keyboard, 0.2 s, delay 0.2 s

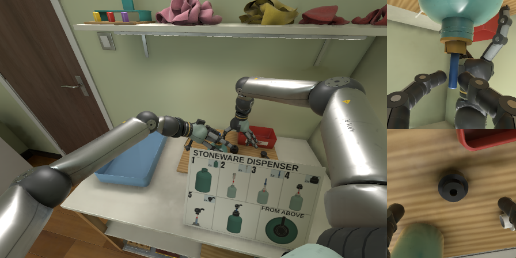R 228 531 574, 0 100 -2, 94 -1 -35, 108, tips 0 -65 145, 23 102 129, 0 61 146, -23 103 129. L 109 411 479, 86 43 28, -31 1 95, 12, tips 0 17 145, 23 -103 129, 0 -13 147, -23 -98 133. Base. Head -20 38. Camera 625, 0 62 79, 100 0 0

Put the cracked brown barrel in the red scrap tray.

R> a4 r7 s6 k3 e4 j5 x14 thumb 0 -3 1 index 0 -2 2 middle 0 -8 1 ring 0 -3 2 L> x12 thumb 0 0 -1 middle 0 1 -2
